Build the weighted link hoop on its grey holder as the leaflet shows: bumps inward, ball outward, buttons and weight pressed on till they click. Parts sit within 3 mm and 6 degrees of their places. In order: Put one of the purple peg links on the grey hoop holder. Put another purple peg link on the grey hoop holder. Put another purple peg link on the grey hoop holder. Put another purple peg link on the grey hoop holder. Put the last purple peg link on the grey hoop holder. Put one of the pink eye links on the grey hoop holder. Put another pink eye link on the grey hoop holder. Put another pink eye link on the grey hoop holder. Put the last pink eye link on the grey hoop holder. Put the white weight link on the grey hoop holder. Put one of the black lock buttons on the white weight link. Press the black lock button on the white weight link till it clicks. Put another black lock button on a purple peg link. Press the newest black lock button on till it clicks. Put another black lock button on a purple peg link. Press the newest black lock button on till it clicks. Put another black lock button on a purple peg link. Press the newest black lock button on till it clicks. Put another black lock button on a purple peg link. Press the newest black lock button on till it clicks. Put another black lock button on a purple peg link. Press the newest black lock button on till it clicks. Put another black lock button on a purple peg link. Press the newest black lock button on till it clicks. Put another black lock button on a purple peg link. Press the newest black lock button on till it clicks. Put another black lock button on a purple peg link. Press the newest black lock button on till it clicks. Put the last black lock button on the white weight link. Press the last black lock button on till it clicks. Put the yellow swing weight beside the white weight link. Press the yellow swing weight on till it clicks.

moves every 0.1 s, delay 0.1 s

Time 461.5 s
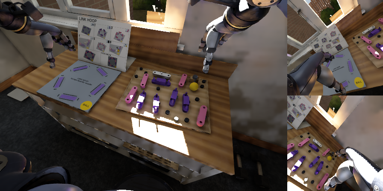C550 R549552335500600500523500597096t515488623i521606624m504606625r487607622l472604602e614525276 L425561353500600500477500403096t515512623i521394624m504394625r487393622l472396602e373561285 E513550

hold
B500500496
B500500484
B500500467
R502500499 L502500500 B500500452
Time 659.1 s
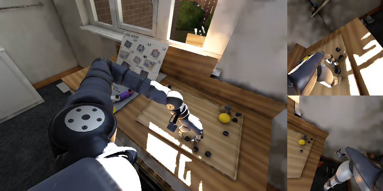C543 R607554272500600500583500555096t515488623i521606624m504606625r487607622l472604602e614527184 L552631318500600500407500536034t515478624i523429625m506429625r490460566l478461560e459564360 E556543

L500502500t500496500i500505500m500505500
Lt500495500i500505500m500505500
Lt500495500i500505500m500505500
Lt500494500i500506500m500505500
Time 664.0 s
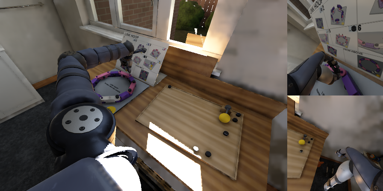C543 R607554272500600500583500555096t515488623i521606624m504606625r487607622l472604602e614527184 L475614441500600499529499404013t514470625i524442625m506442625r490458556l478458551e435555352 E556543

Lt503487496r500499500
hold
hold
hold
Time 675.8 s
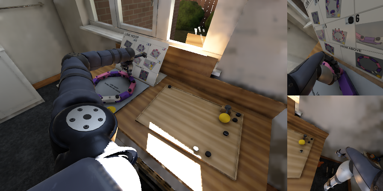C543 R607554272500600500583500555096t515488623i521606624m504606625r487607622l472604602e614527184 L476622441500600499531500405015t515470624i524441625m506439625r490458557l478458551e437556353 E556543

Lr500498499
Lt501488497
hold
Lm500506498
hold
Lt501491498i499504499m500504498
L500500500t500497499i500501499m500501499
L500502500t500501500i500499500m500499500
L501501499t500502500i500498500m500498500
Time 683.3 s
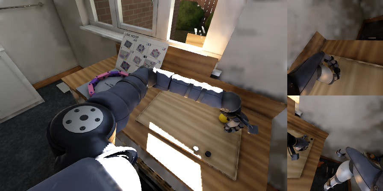C543 R607554272500600500583500555096t515488623i521606624m504606625r487607622l472604602e614527184 L601624325500600500402500478014t515469624i523439625m506440625r490459557l479460552e504569354 E556543

L478477519500493500500
L463484532500489500500
L455491539500486500500e452490514
L453497541500485500500
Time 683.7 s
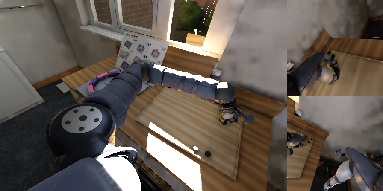C543 R607554272500600500583500556096t515488623i521606624m504606625r487607622l472604602e613527184 L592616333500600500405500469014t514469624i523439625m506440625r490457556l478459551e494565358 E556543

L453499541500485500500
L453500541500486501500
L452500541500486501500
L452500541500485500500
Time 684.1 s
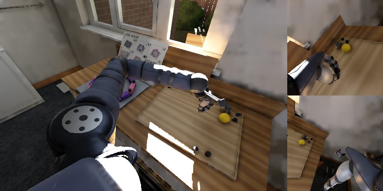C543 R607554272500600500583500556096t515488623i521606624m504606625r487607622l472604602e614527184 L570615353500600500415500447014t514469624i523439625m506440625r490457556l478459551e468562361 E556543

L453499540500485500500
L453500540500485501500e458489493
L453499541500485501500
L453499541500485500500
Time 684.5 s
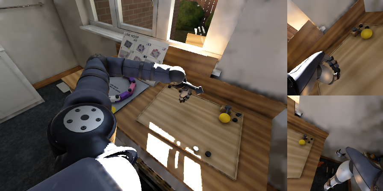C543 R607554272500600500583500556096t515488623i521606624m504606625r487607622l472604602e614527184 L552615368500600500427500432014t514469624i523439625m506440625r490457556l478459551e454560359 E556543

L453500540500485500500
L453500541500485501500
L453499541500486501500
L453499541500486500500
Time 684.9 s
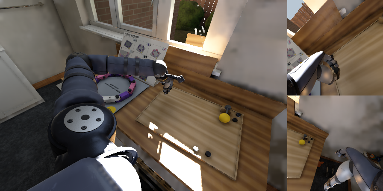C543 R607554272500600500583500556096t515488623i521606624m504606625r487607622l472604602e614527184 L532615386500600500444500417014t514469624i523439625m506440625r490457556l478459551e439556354 E556543

L452499541500485500500
L452500540500485500500
L453500540501485500500
L453499541501485500500
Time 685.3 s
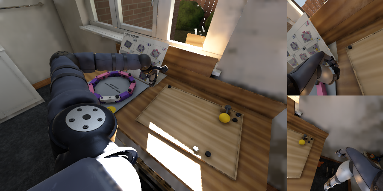C543 R607554272500600500583500556096t515488623i521606624m504606625r487607622l472604602e614527184 L512615403500600500463500407014t514469624i523439625m506440625r490457556l478459551e429553349 E556543

L453499541500485501500
L453500540500485501500
L453499541500485500500
L453499541501485500500
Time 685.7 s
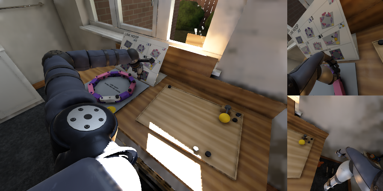C543 R607554272500600500583500556096t515488623i521606624m504606625r487607622l472604602e614527184 L492615421500600500484499401014t514469624i523439625m506440625r490457556l478459551e426552347 E556543

L453499540501485500500
L453500540501486500500
L453500541500486501500
L455499539500486501500i500505499m500506498l500499500
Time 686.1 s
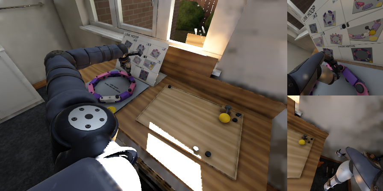C543 R607554272500600500583500556096t515488623i521606624m504606625r487607622l472604602e614527184 L469615441500600500508500400014t514469624i523439625m506440625r490457556l478459551e430553349 E556543

L465499530501488500500
L477500520501492500500
L490500510
L497499503
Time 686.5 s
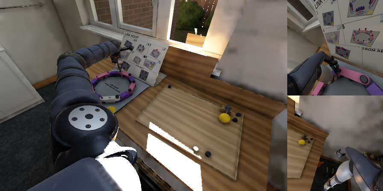C543 R607554272500600500583500555096t515488623i521606624m504606625r487607622l472604602e614527184 L456615452501600499523499403014t514468624i524439625m506440625r490457556l478458551e436556353 E556543

hold
hold
hold
hold
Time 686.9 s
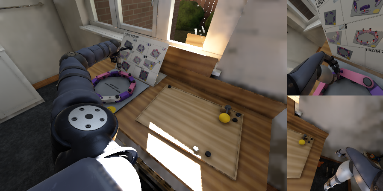C543 R607554272500600500583500555096t515488623i521606624m504606625r487607622l472604602e614527184 L456614452500600500523500403014t514468624i524440625m506440625r490457556l478458551e436556353 E556543

hold
L500507501
L500514502500499500500
L501515501
L500511500
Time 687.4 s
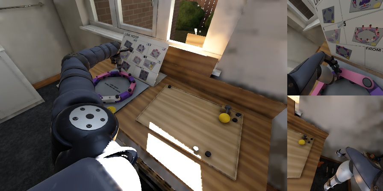C543 R607554272500600500583500556096t515488623i521606624m504606625r487607622l472604602e614527184 L456619453500600500524500403014t514468624i524440625m506440625r490457556l478458551e437557353 E556543

L500506500
L500504500t502490497m499506497
L501505499
L500505499
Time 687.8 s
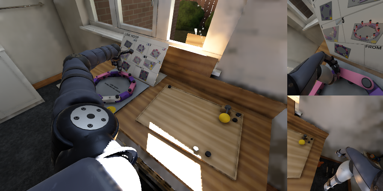C543 R607554272500600500583500556096t515488623i521606624m504606625r487607622l472604602e614527184 L456621453500600500524500403014t515468624i524439625m505441625r490457556l478458551e438558353 E556543

L500504500
L500503500
hold
hold
